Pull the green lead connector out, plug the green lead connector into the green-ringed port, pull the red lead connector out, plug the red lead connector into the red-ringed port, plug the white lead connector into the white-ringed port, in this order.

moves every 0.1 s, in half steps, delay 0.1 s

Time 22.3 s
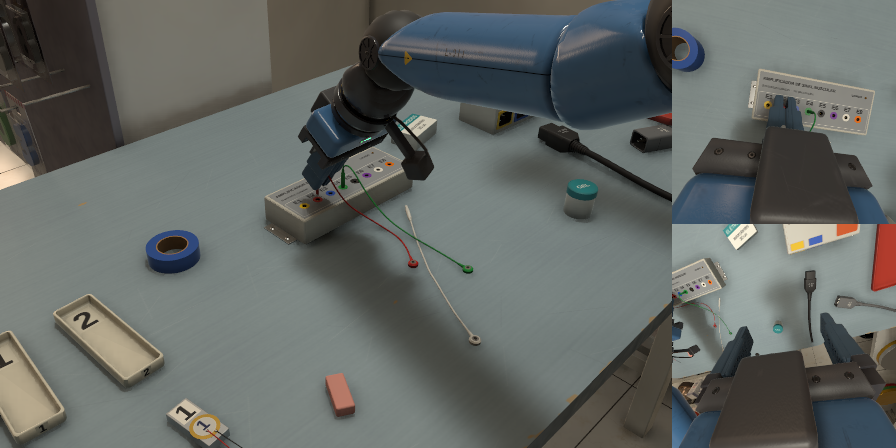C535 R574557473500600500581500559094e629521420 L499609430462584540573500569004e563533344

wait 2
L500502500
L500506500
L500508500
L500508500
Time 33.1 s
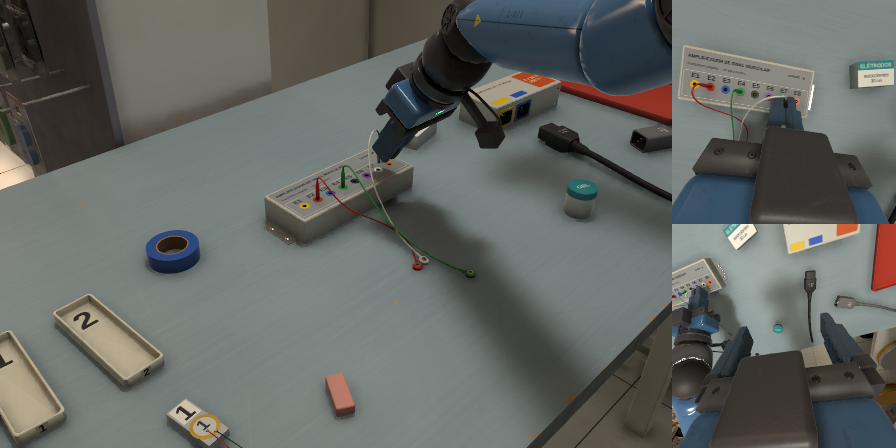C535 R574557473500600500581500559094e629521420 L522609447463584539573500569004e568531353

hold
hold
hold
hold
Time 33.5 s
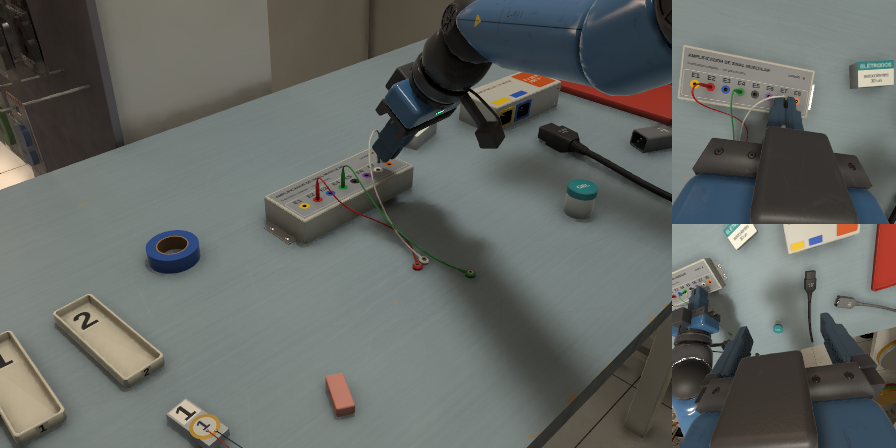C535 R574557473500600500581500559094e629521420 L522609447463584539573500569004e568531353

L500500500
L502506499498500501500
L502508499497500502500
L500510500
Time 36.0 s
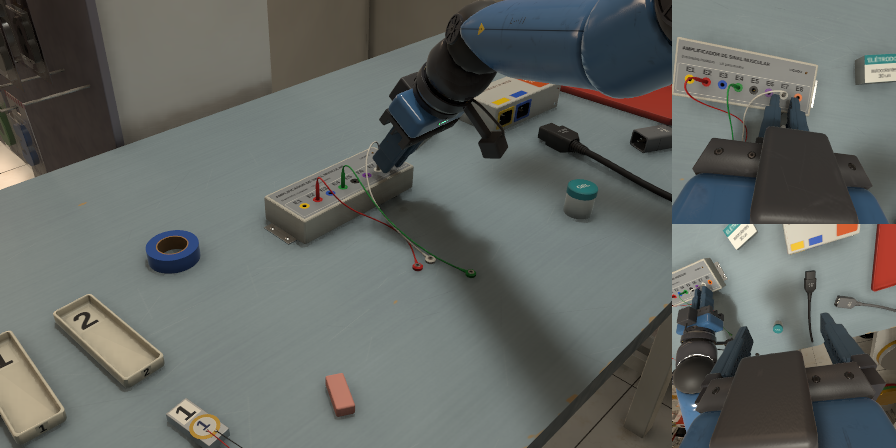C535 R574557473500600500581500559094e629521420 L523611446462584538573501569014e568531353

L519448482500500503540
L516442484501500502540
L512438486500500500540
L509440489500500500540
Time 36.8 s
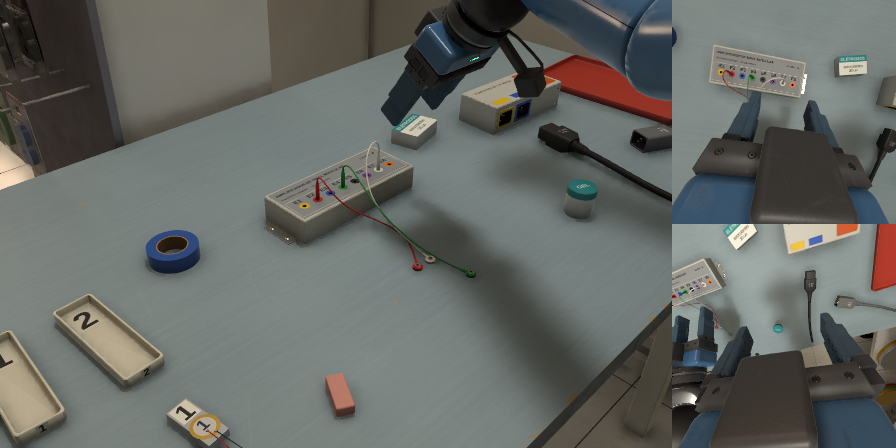C535 R574557473500600500581500559094e629521420 L529589440462584539573501569068e573535341

hold
hold
hold
L499500498
hold
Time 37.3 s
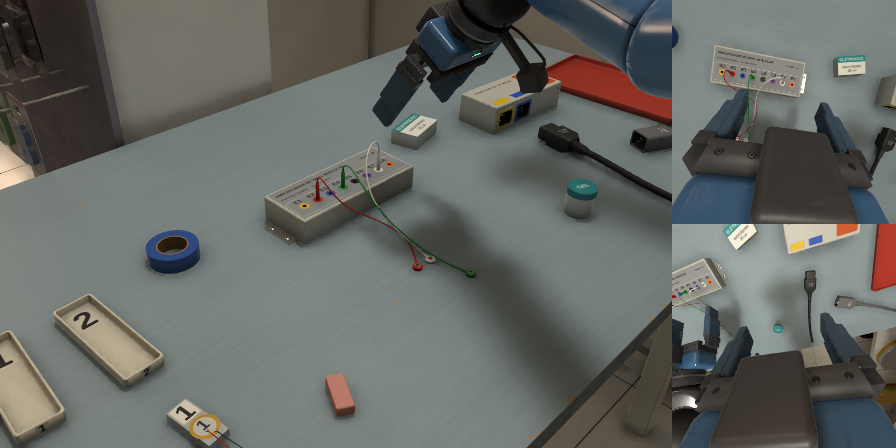C535 R574557473500600500581500559094e629521420 L529589440462584539573501569094e573535340

hold
hold
hold
hold
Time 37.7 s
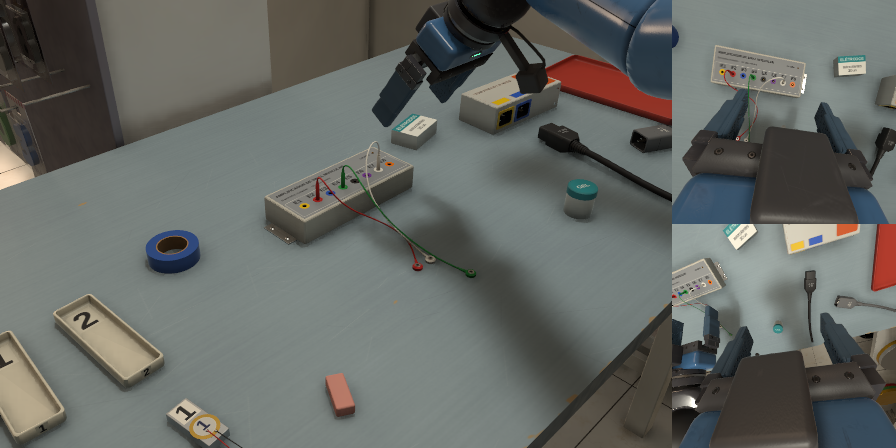C535 R574557473500600500581500559094e629521420 L529589440462584539573501569094e573535340

hold
hold
hold
hold
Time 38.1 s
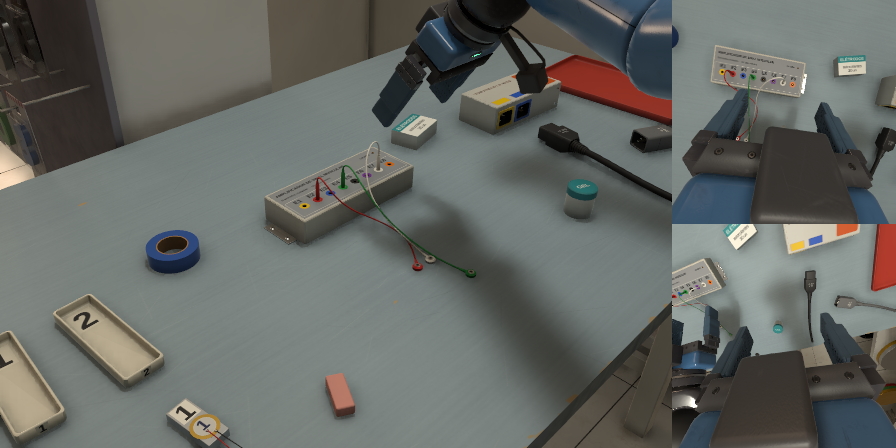C535 R574557473500600500581500559094e629521420 L529589440462584539573501569094e573535340

done
